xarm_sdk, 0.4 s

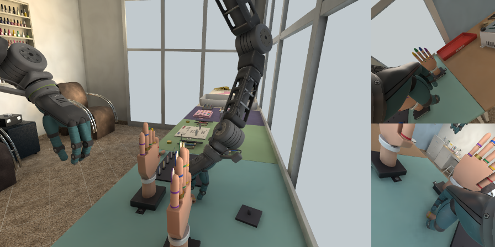R -83 -124 20, 0 0 -100, 53 85 0, 15, tips 15 26 124, 15 67 125, 6 43 74, -10 40 66. L -9 183 217, -6 -2 -100, 84 54 -6, 21, tips 15 -29 124, 24 -65 126, 6 -65 125, -10 -40 66. Camera -503 283 425, 72 -63 -28, -66 -75 2
right.set_servo_cartesian([-83.0, -124.5, 19.5, 179.8, 0.2, 148.0])
right.set_gripper_position(129)
right.move_thumb(15.2, 25.8, 124.1)
right.move_index(15.4, 67.4, 125.1)
right.move_middle(6.4, 43.1, 74.1)
right.move_ring(-9.9, 40.5, 65.9)
left.set_servo_cartesian([-8.8, 182.7, 217.0, -176.7, -1.0, 122.4])
left.set_gripper_position(185)
left.move_thumb(14.8, -29.1, 124.3)
left.move_index(23.8, -65.1, 125.8)
left.move_middle(6.2, -65.1, 125.3)
left.move_ring(-10.0, -40.3, 65.6)

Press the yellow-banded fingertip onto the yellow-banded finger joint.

right.set_servo_cartesian([-84.5, -124.6, 13.8, 179.9, 0.1, 147.9])
right.set_gripper_position(54)
right.move_thumb(15.3, 31.7, 124.1)
right.move_index(15.4, 61.5, 125.2)
right.move_middle(6.4, 43.3, 74.1)
right.move_ring(-9.8, 40.6, 65.8)
left.set_servo_cartesian([-8.7, 182.6, 217.0, -176.7, -1.0, 122.4])
left.set_gripper_position(186)
left.move_thumb(14.9, -29.1, 124.3)
left.move_index(24.3, -65.5, 125.8)
left.move_middle(6.2, -65.0, 125.4)
left.move_ring(-10.0, -40.6, 65.0)
